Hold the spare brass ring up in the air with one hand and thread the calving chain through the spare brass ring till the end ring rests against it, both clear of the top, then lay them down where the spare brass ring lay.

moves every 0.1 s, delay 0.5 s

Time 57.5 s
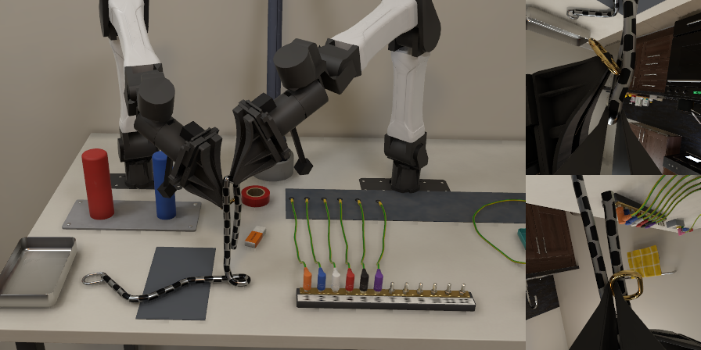C528 R486644482577544454552500586004 L489630481422548459547501411010

L499490499
L499485499
L499478499
L499465499498501502500
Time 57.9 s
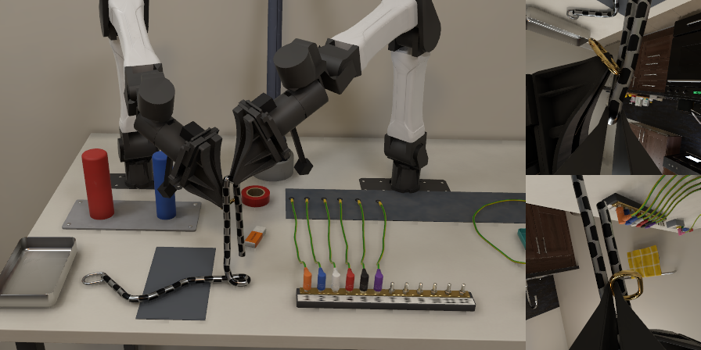C528 R486644482577544454552500586004 L489630481422548459547501411010

L498450498498500502500
L495441498497500502500
L495443497498500501500
L495454499500500500500
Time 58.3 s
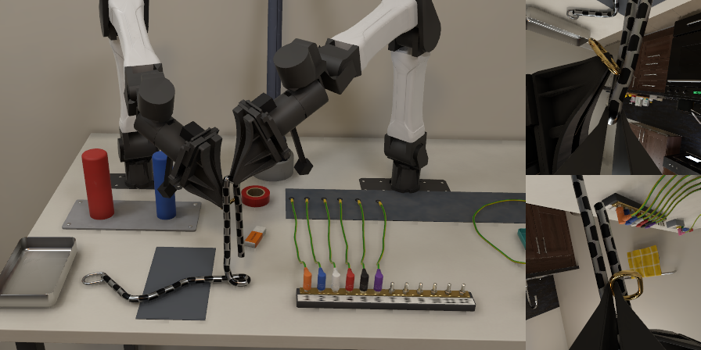C528 R486644482577544454552500586004 L489630481422548459546501411010

L495466503501500499500
L496477506
L496482507500499500500
L496485508
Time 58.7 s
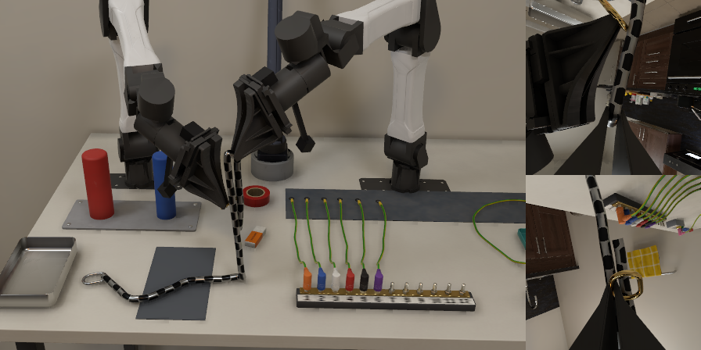C528 R486644482577544454552500586004 L490620482422548460546501411010

L495486508
L494488507
L495487507498499503500
L496487505
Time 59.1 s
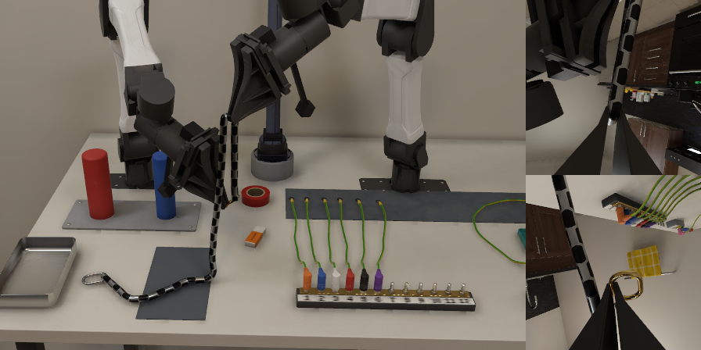C528 R486644482577544454552500586004 L489603482423549460546501411010

L497486504
hold
hold
hold
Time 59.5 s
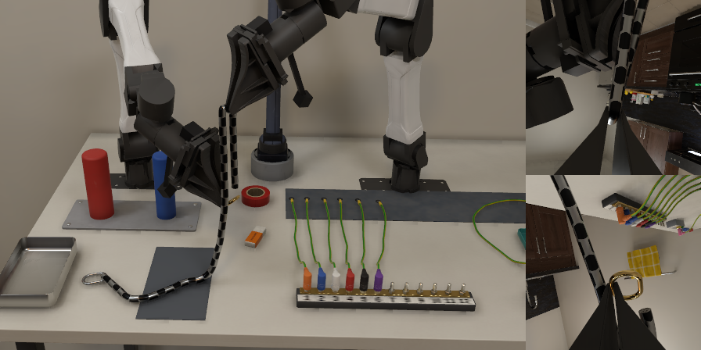C528 R486644482577544454552500586004 L488601485423551460547501412010

hold
hold
hold
hold
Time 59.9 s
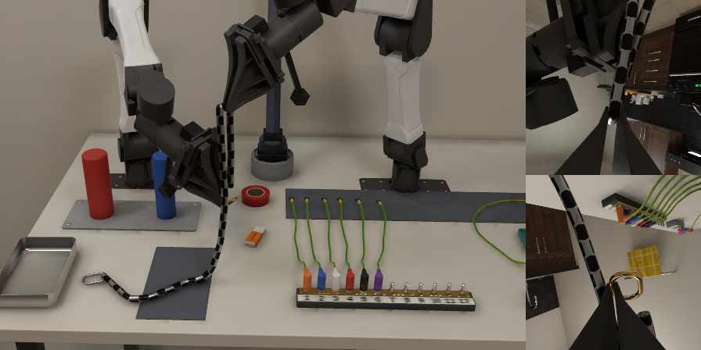C528 R486644482577544454552500586004 L487601487424551460547502412010

hold
hold
hold
hold
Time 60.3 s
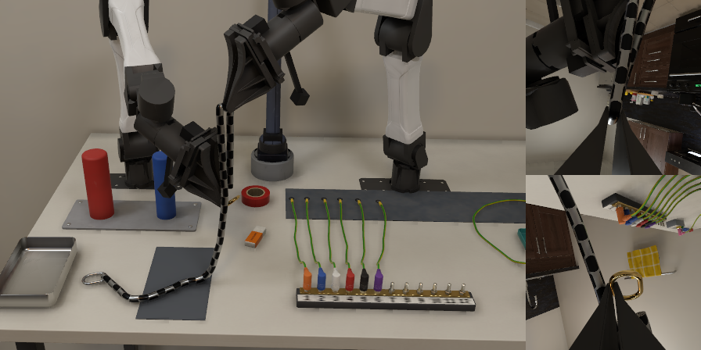C528 R486644482577544454552500586004 L487601487423551460547502412010

hold
hold
hold
hold
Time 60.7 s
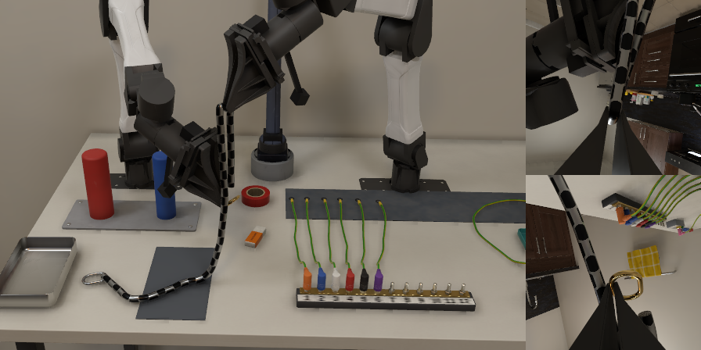C528 R486644482577544454552500586004 L487601487423551460547502412010

hold
hold
hold
hold
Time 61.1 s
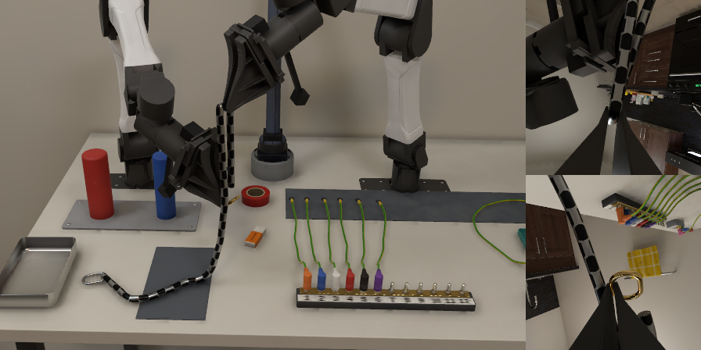C528 R486644482577544454552500586004 L487601487423551460547502412010

hold
hold
hold
hold
hold
